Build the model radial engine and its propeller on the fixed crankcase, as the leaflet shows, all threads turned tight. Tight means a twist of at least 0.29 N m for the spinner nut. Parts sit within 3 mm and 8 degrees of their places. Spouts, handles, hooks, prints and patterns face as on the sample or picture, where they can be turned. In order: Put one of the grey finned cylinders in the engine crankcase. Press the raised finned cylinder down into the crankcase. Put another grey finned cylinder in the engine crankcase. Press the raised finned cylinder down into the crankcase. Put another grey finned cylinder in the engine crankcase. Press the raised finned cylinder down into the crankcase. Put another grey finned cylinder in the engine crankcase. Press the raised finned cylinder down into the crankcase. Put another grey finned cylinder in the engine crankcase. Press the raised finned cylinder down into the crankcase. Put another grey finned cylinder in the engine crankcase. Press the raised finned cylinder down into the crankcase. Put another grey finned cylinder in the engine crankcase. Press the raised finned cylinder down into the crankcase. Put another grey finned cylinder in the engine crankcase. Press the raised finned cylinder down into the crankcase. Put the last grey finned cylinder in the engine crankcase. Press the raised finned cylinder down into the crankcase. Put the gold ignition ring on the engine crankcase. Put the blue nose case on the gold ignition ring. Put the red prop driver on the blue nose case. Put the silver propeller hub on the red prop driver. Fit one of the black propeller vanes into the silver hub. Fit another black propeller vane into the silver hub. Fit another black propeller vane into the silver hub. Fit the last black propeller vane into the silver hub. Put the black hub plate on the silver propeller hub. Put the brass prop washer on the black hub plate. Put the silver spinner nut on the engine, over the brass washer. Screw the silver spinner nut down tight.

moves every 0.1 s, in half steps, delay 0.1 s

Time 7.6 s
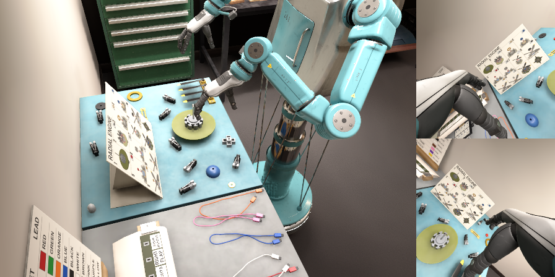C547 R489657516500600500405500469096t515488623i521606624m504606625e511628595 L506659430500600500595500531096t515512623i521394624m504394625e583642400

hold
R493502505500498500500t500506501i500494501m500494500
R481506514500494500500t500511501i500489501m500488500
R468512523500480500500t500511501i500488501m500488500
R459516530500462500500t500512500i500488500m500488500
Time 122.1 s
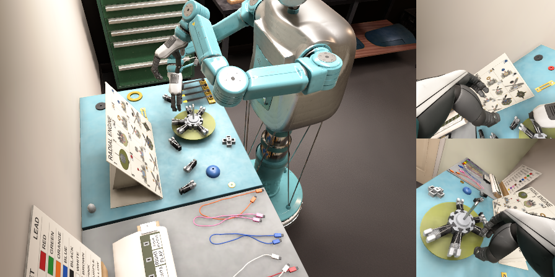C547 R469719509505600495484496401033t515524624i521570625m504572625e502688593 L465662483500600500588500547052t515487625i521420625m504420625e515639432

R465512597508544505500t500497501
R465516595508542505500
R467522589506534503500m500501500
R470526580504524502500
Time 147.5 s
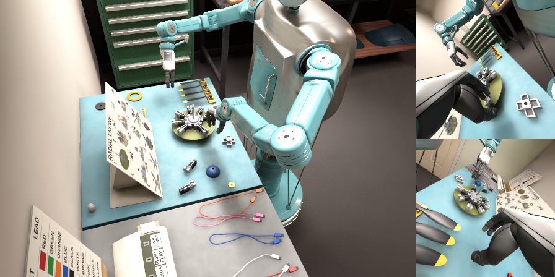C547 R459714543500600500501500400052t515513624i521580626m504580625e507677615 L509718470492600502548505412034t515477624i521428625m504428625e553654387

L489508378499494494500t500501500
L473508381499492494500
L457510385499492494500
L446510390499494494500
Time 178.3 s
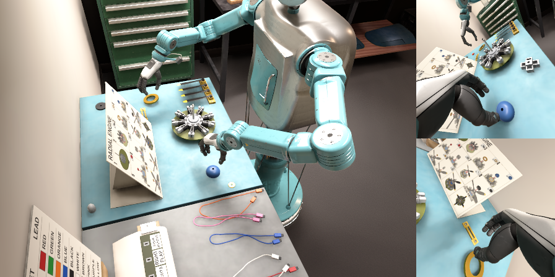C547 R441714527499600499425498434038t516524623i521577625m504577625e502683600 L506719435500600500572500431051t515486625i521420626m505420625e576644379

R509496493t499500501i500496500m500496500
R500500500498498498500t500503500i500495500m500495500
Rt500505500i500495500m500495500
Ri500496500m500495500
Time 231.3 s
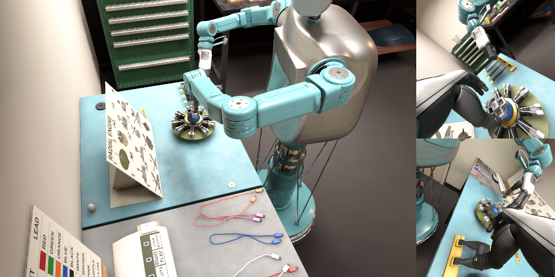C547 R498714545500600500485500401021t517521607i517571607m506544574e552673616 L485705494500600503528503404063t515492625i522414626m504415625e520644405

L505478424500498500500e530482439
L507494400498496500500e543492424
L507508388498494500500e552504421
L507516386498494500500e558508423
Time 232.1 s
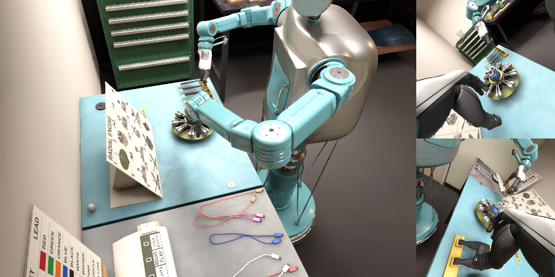C547 R498714545500600500485500401021t517521607i517571607m506544574e552673616 L488705455500600501534501406063t515492625i522414626m504415625e539642378

L501542450
L500534476
L501520492
L500508498
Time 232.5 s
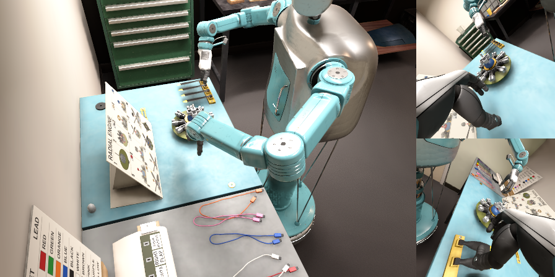C547 R498714545500600500485500401021t517521607i517571607m506544574e552673616 L489713443500600501536500407063t515492625i522414626m504415625e546647373

hold
hold
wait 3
L498500502
hold
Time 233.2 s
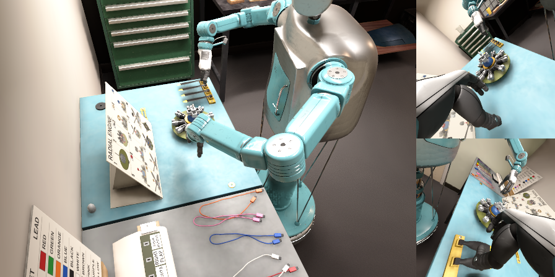C547 R498714545500600500485500401021t517521607i517571607m506544574e552673616 L489714443500600500536500407063t515492625i522414626m504415625e546647373

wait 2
Rt499500501i499501503m500500501
Rt500495508i499508511m499501512
Rt501484516i501521517m498509532
Rt501473515i503527513m498538546
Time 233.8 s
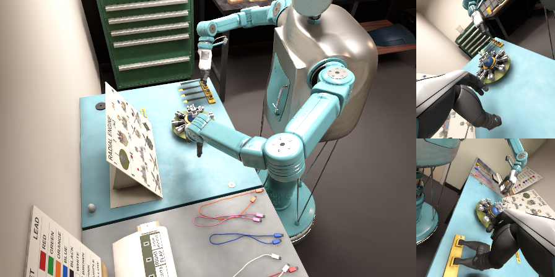C547 R498714545500600500485500401024t517520609i516574612m506543577e552673616 L489714443500600500536500407063t515492625i522414626m504415625e545647373

Rt501472507i504521506m498559537
Rt498483501i504510501m500544519
Rt497493499i503505499m500526502
Rt497497499m500512499
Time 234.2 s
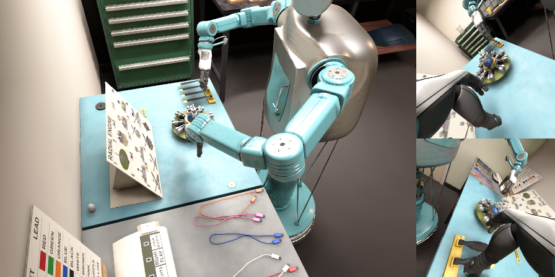C547 R498714545500600500485500401093t518491624i520603625m504595626e552673616 L489715443500600500536500407063t515492625i522414626m504415625e545647373

Rm500508499
hold
R502506498500494500500t500509501i500497500m500493500
R506518497500484498500t500515502i500492500m500488500
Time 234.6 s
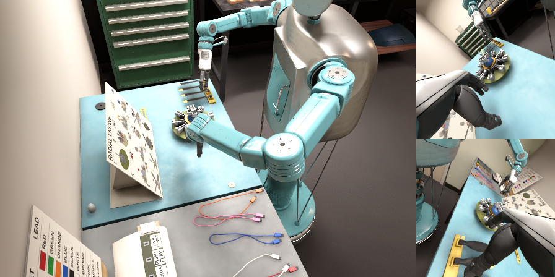C547 R498714545500600500485500401096t515488623i521602626m504606625e552673616 L489714443500600500536500407063t515492625i522414626m504415625e545647373

R511530493500468496500t500516501i500492499m500488500
R515538491501450492500t500513500m500488500
R513540491503446492500t500511500i500493499m500488500
R511536493503458494500t500513500i500489500m500488500
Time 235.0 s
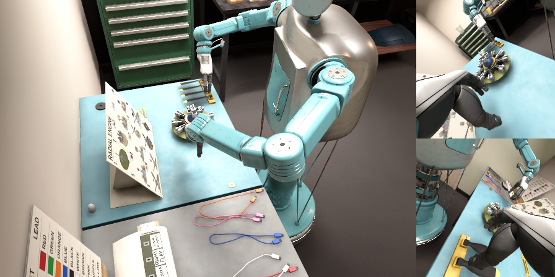C547 R501720544503600501507501400072t515505624i521592625m504592625e549677612 L489714443500600500536500407063t515492625i522414626m504415625e545647373

R509526495502476496500t500513500i500487500m500488500
R504512498500490498500t500510500i500488500m500488500
Rt500509500i500488500m500488500
R500500500t500508500i500488500m500490500
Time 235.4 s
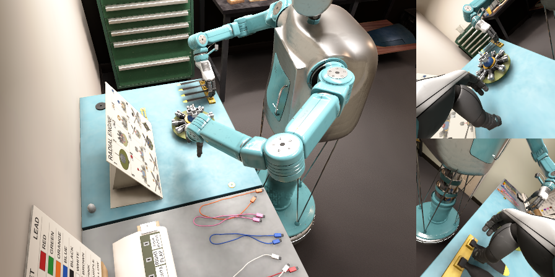C547 R502726543505600503528501404043t515519624i521578625m504577625e545680607 L489714443500600500536500407063t515492625i522414626m504415625e545647373

Rt500506498i500495499m500498499
Rt500499500i500499500m500498500
Rt500499500i500499500
R500502500t501513497i500490498m500494499
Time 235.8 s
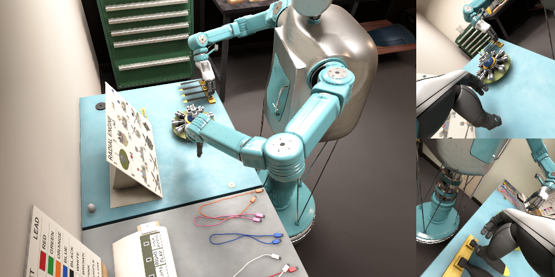C547 R502726543506600503528501404028t515526624i521569625m504569625e545680607 L489714443500600500536500407063t515492625i522414626m504415625e545647373

R500518500502500502500t500503500i500497500m500498500
R502534500t501511498i500494499m500496499
R502538500t499495502i500503502m500501501
R500530500i500503501
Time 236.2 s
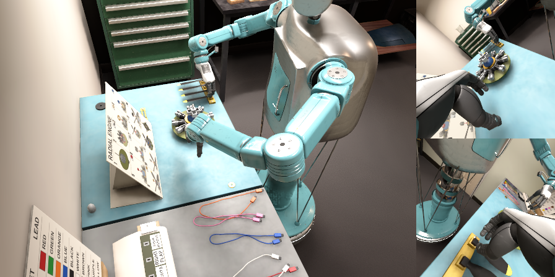C547 R502729543505600504528502404017t516532623i521564625m504565625e545681607 L489715443500600500536500407063t515492625i522414626m504415625e545647373

R500518500
Ri500501500m500501500
Rt500499500
hold
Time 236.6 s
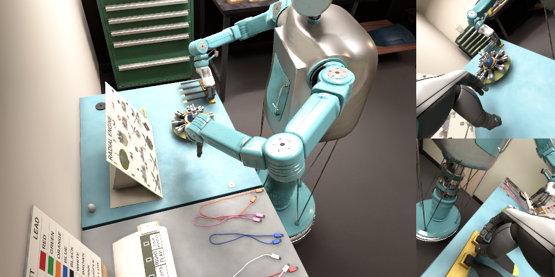C547 R503734543505600503528502404023t515528625i521566626m504566625e546683606 L489714443500600500536500407063t515492625i522414626m504415625e545647373

hold
Rt500506500i500494500m500495500
hold
Ri500494500m500495500
Rt500505500i500494500m500495500
Rt500505500i500499500m500495500
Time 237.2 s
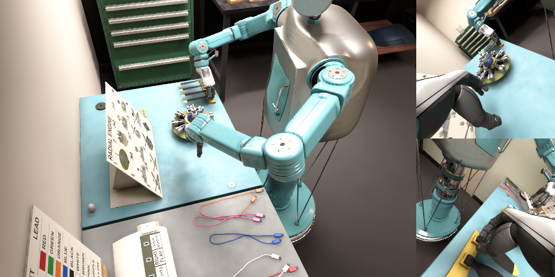C547 R503734543505600503528502404013t515533625i521561626m504562625e546683606 L489714443500600500536500407063t515492625i522414626m504415625e545647373

Rt500501499i500497499m500499499
Rt501507497i500494497m500498498
Rt501509496i499492497
R500494500t501510497m500497499
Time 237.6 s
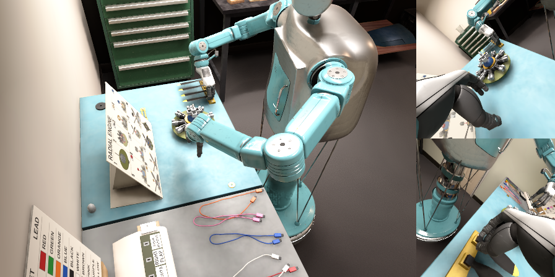C547 R503733543505600503528502404011t515534624i521559626m504560625e546683606 L489715443500600500536500407063t515492625i522414626m504415625e545647373

R500482500t501511497i499492498
R498472500t501511497m500496499
R498468498t501512496i500491497
R493462487500506500500t501513496i500490497m500495498
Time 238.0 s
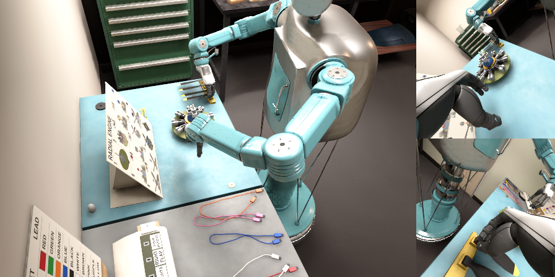C547 R502730543504600503528502404009t515535624i521558626m504560625e545682607 L489714443500600500536500407063t515492625i522414626m504415625e545647373

R485454468500518500500t502514495i500490496
R478454452498538502500t502515495i499489496
R473456443498560502500t502516495m501495498
R473460441500576502500
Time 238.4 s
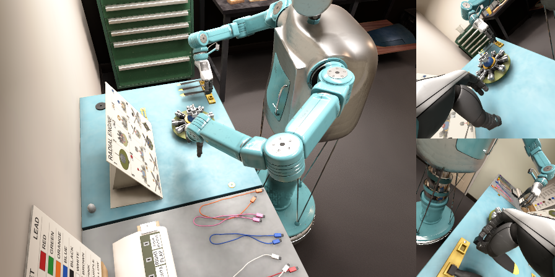C547 R500721537504600503514502401009t515535624i522558625m504559625e543681606 L489715443500600500536500407063t515492625i522414626m504415625e545647373

R474464439500584504500
R474466437500588504500
R474468437500588504500
R474470435500588504500e469548423
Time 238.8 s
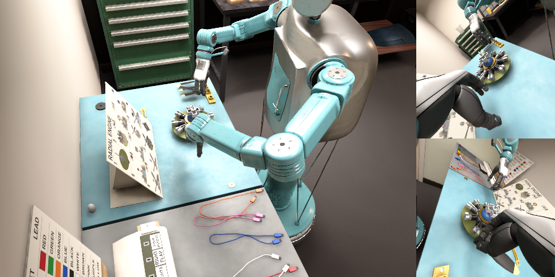C547 R494713524503600501457502410009t515535624i521558625m504559625e541684602 L489714443500600500536500407063t515492625i522414626m504415625e545647373

R472472435500588504500
R470476435500580504500
R468480433502566502500
R474490439502546500500
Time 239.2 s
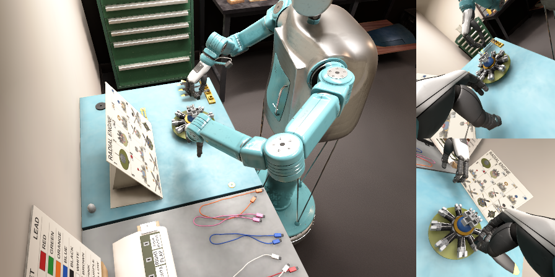C547 R488707510501600499412500452009t515535624i521558625m504559625e533693583 L489714443500600500536500407063t515492625i522414626m504415625e545647373

R480504454502524502500
R488510475502508502500
R495508491
hold
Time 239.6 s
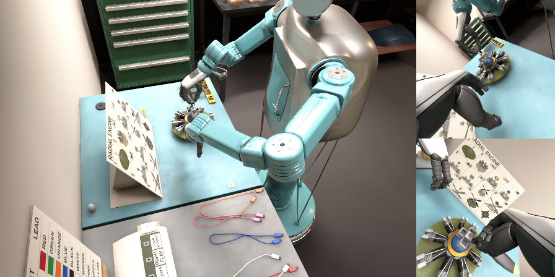C547 R484707500500600500404500472009t515535624i521558625m504559625e528694568 L489714443500600500536500407063t515492625i522414626m504415625e545647373

hold
hold
R502502498498504502500
R502504496496506502500
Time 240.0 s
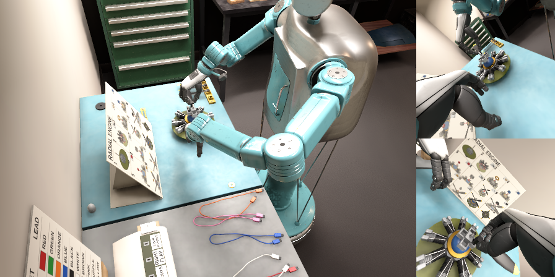C547 R483708500500600500404500472009t515535624i521558625m504559625e528694568 L489714443500600500536500407063t515492625i522414626m504415625e545647373

R502508496
R500510500
R498514500
R500516500
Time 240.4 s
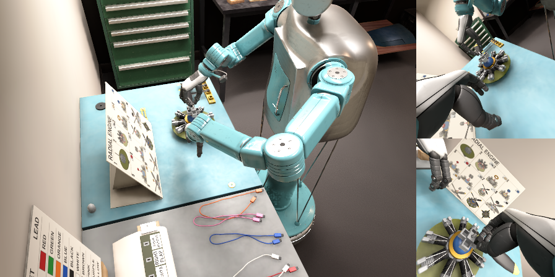C547 R484709499499600498403499475009t515535624i521558625m504559625e529696568 L489715443500600500536500407063t515492625i522414626m504415625e545647373

R500516500
R500514500
R500510500
hold
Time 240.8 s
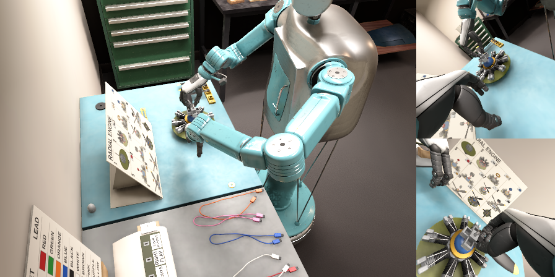C547 R483712499499600498403498475009t515535624i521558625m504559625e531696568 L489714443500600500536500407063t515492625i522414626m504415625e545647373

L500500500
hold
hold
R502502500t501508497i500494498m500497498
Rt500499500i500499500m500499500
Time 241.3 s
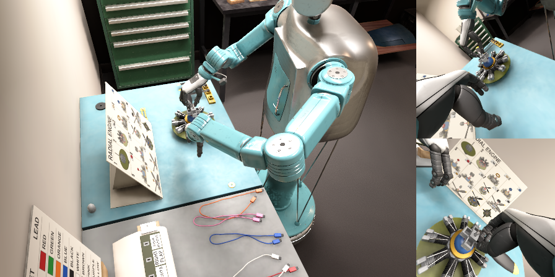C547 R484712499499600498403498475009t515535624i521558625m504559625e531697568 L489714443500600500536500407063t515492625i522414626m504415625e545647373

R500502500i500501500m500501500
R500500500t500499500i500502500m500502500
Rt500499500i500503500m500503500
R500496500t500498500i500503500m500503500
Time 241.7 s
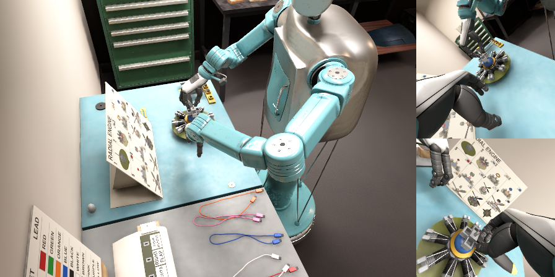C547 R484712499499600499403499475013t514532624i521559626m504561625e531697568 L489714443500600500536500407063t515492625i522414626m504415625e545647373

R500488500t500495500i500507500m500504500
R500478500t501496500
R500476500i500503500
R500478500
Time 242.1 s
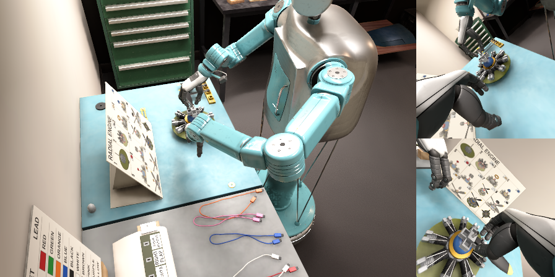C547 R484709499499600498403499474022t515528624i521566626m504565625e530696568 L489714443500600500536500407063t515492625i522414626m504415625e545647373

R500486500
hold
hold
hold
R500488502m500501500
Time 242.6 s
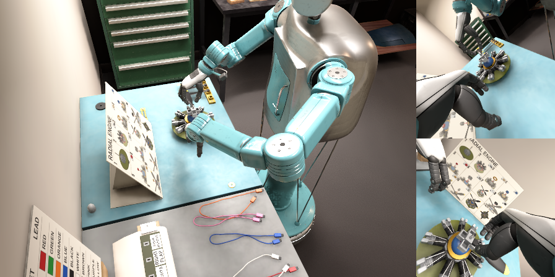C547 R484707499499600499403499474022t515528624i521566626m504565625e528695567 L489714443500600500536500407063t515492625i522414626m504415625e545647373

R503476510
R509478531498492500500
R515492554500482500500
R519506572500462498500
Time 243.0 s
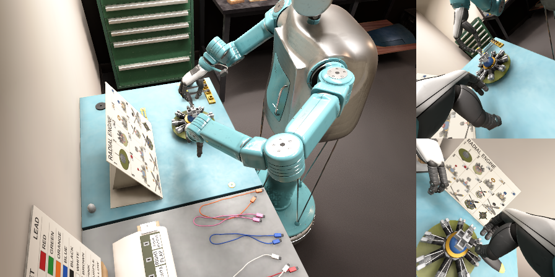C547 R484703502499600498404498472023t515528624i521566626m504566625e528694569 L489714443500600500536500407063t515492625i522414626m504415625e545647373

R523514579498444498500
R523518577498432498500
R521520572498426498500
R519522570498422496500
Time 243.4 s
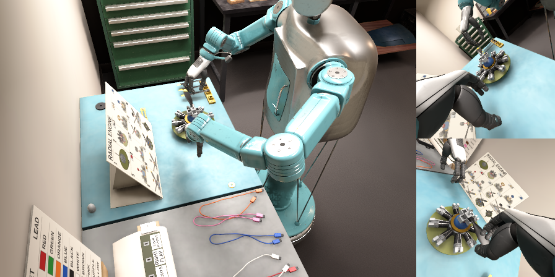C547 R489705518501600498420499439023t515528624i521566626m504566625e537690592 L489714443500600500536500407063t515492625i522414626m504415625e545647373

R519524570500422496500 L500500500
R519526570500424498500
R520528568500424498500
R520532566500422496500
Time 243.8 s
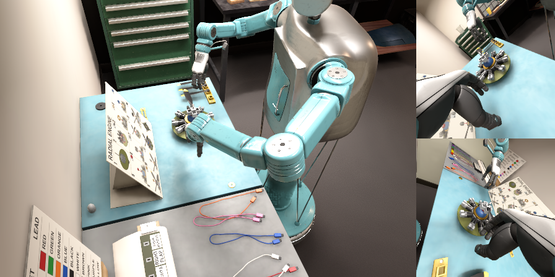C547 R493710533503600499465500406023t515528624i521566626m504566625e545680607 L489714443500600500536500407063t515492625i522414626m504415625e545647373

R520536566500424496500
R520542564500438498500
R519546558500456500500
R512544541502474500500
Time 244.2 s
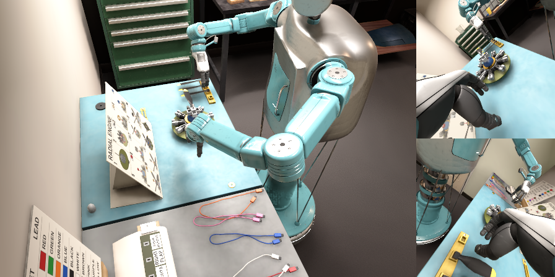C547 R497718547505600501516500401023t515528624i521566626m504566625e545677610 L489714443500600500536500407063t515492625i522414626m504415625e545647373

R506538523
R501522508
R502508500
hold
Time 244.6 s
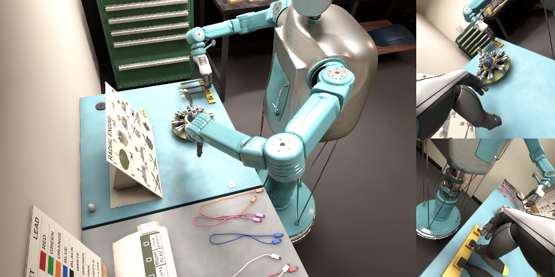C547 R499726553505600502527501404023t515528624i521566626m504566625e547678611 L489714443500600500536500407063t515492625i522414626m504415625e545647373

hold
hold
R500518502500498500500
R502534502502498500500
